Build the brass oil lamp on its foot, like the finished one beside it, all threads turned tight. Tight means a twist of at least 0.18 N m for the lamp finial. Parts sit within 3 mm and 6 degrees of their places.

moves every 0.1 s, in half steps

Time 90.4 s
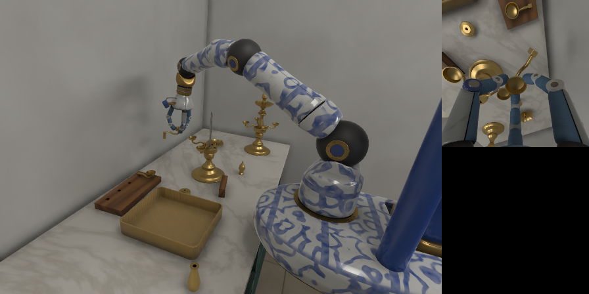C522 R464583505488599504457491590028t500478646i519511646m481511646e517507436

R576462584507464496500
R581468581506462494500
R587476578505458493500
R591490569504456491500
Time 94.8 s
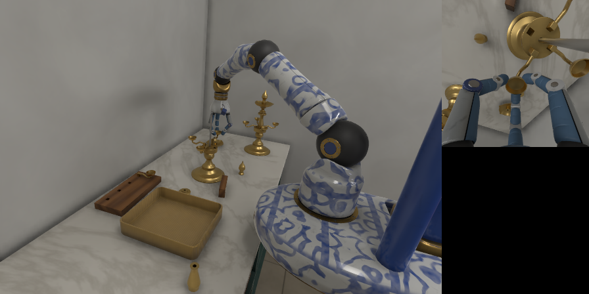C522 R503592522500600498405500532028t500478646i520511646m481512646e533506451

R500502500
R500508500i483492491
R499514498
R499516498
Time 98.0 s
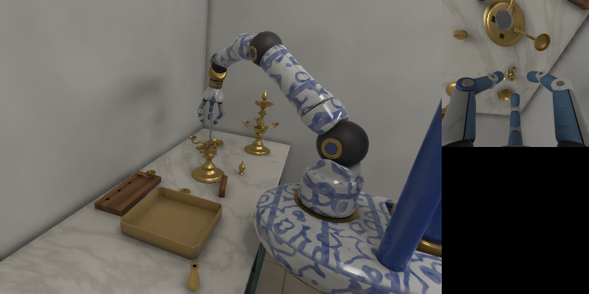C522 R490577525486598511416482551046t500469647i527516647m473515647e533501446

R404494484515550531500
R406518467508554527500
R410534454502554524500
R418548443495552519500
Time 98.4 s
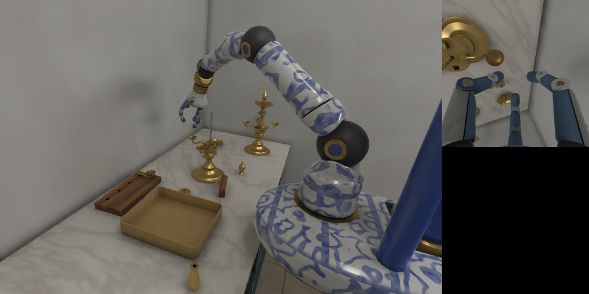C522 R470582518475594523446467577046t500469647i527516647m473515647e526498437

R426556436490550515500
R431558429485548510500e444530458
R433560425482548505500
R438562422479546500500
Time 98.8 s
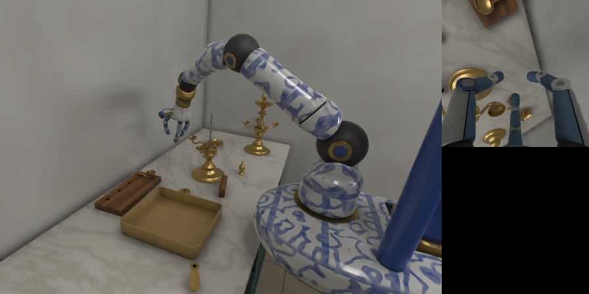C522 R456594503478595521479474594046t500469647i527516647m473515647e515504429

R443562422479546496500
R447560422477544492500
R449556421478544489500
R458552428480540488500
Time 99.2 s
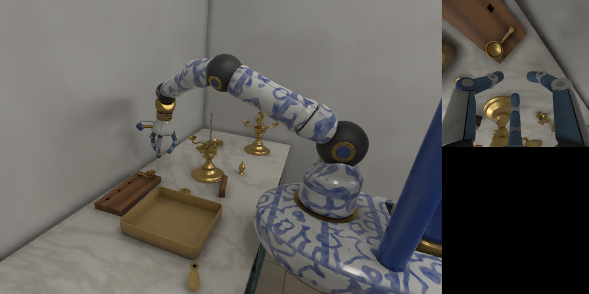C522 R445607486489599511509490599046t500469647i527516647m473515647e505517423

R463546438482534487500
R470538450484528488500
R479530462488522491500
R486524471492516493500
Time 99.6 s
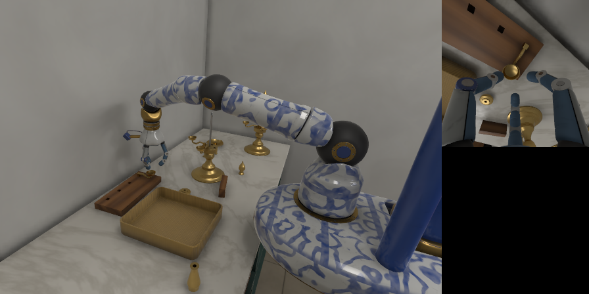C522 R440614476498600502527498596046t500469647i527516647m473515647e500530423

R492518482493510495500
R496510493
hold
hold
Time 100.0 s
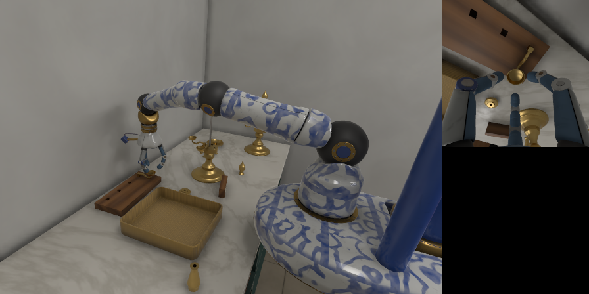C522 R439616474500600500530500595046t500469647i527516647m473515647e500534425

R500512500
R498524501500498500500
R498526501
R498522501
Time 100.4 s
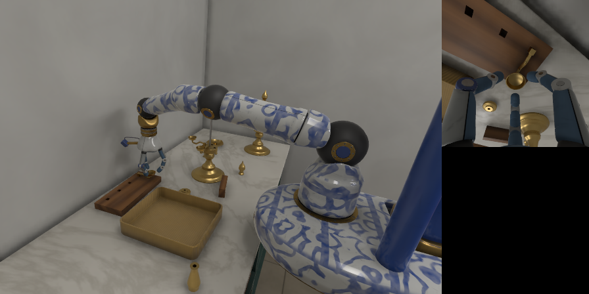C522 R439621474500600500529500596046t500469647i527516647m473515647e500537425

R501518502
R501512502
R500506500
hold
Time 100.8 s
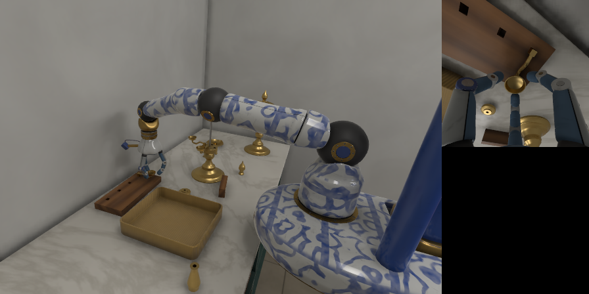C522 R439623475500600500529500596046t500469647i527516647m473515647e500539426

hold
hold
Rt500505500i495497500m505498500
hold
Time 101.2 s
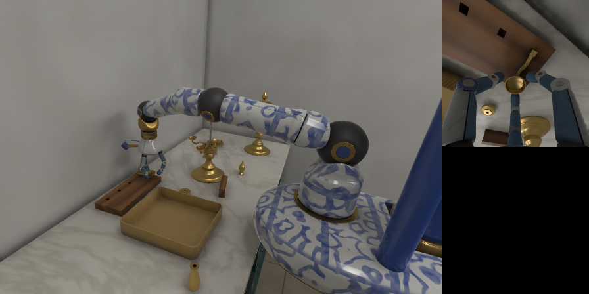C522 R438623475500600500529500596041t500471647i524515647m475514647e500539426

Rt500505500i495497500m505497500
Rt500505500i495497500m505497500
Rt500505500i495497500m505497500
Rt500505500i495497500m505497500
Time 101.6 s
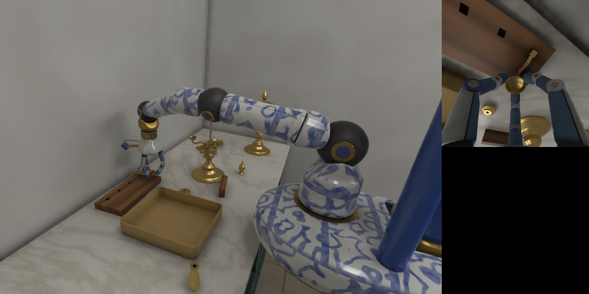C522 R439623475500600500529500596032t500476647i520512647m479512648e500539426

Rt500503499i495497498m505497498
Rt500508496i489493494m511494494
Rt500513493i483490490m517490490
Rt500513494
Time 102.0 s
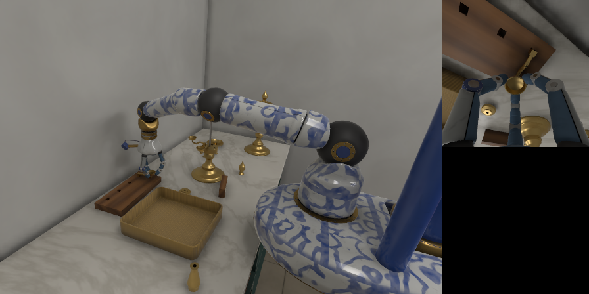C522 R439623475500600500529500596028t500477646i519511646m481511646e500539426

R500492500m516491492
R500478500
R500468500
R500468500
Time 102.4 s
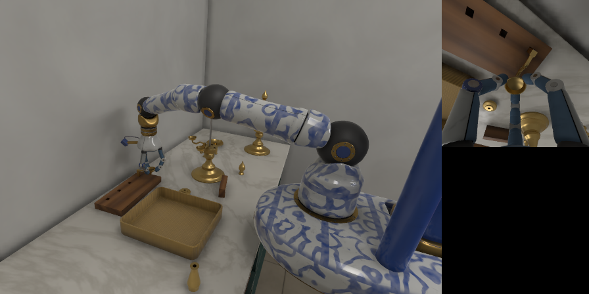C522 R438619474500600500529500596028t500477646i519511646m481511646e500537425

R500478500
R500488500
hold
hold
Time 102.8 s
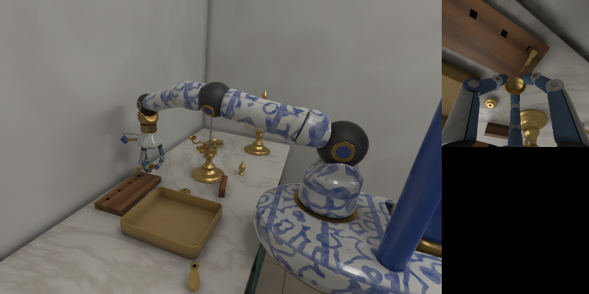C522 R438617474500600500529500596028t500477646i519511646m481511646e500535425

hold
R508488486502500503500
R518474470503500505500
R529456445503500510500
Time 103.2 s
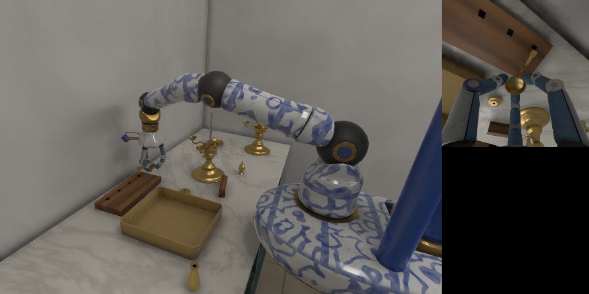C522 R441613470497600501529500596028t500477646i519511646m481511646e500527420

R537446431505500513500e520380413
R547440417504502516500e537374406
R553442406504502516500
R557448400502502512500
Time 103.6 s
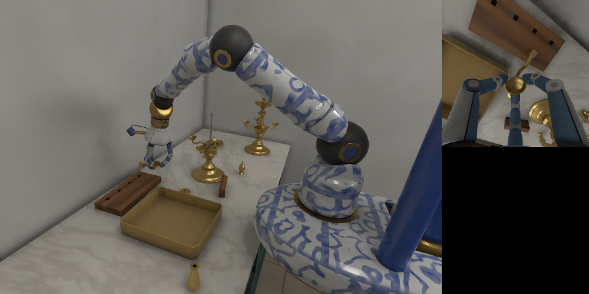C522 R450602452485599505530500595028t500477646i519511646m481511646e507501402

R557454397503502510500
R558460395501502506500
R557466393498502505500
R557468393
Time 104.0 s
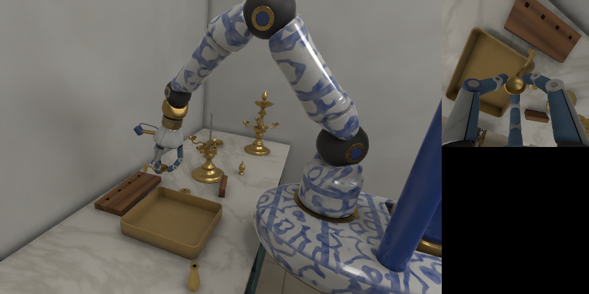C522 R462594430479598505532502595028t500477646i519511646m481511646e523484388

R556468396496500500500
R551466398
R547466408496502497500
R540468423
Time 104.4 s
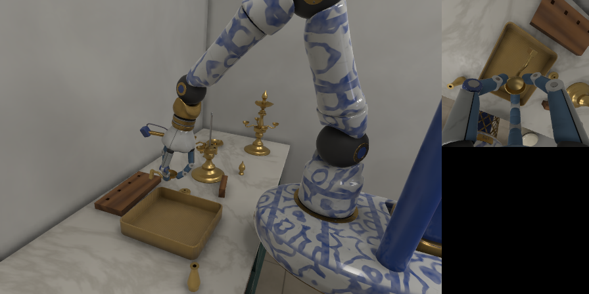C522 R473587410479598503532504595028t500477646i519511646m481511646e540474380

R532472439496502497500i484492492
R522478458
R514484472
R506492485
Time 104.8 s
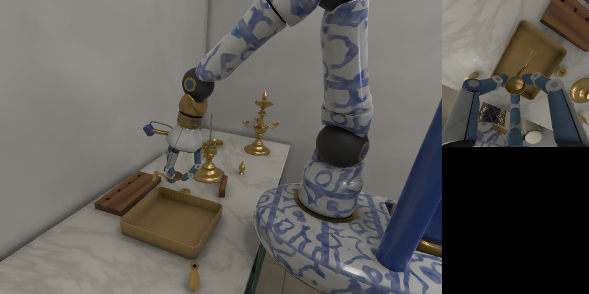C522 R478583401479598502532505594028t500477646i519511646m481511646e549470379

hold
R500498500
R500498500
B499499500
